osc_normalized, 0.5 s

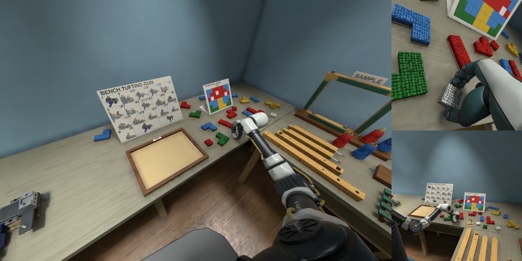R 524 -545 26, 0 0 -100, 96 -29 0, 47, tips 15 16 124, 24 78 125, 6 78 125, -10 40 66, -21 39 60. Base. Head -26 38. Camera 123 -43 600, 64 -34 -69, -43 -90 4

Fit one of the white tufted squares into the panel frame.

[-0.004, -0.001, -0.022, 0.000, 0.000, 0.000, 0.55, 0.001, 0.005, 0.000, 0.000, -0.023, 0.000, 0.000, -0.034, 0.000, 0.000, 0.000, 0.000, 0.000, 0.000, 0.000, 0.000, 0.000, 0.000, 0.000, 0.000]
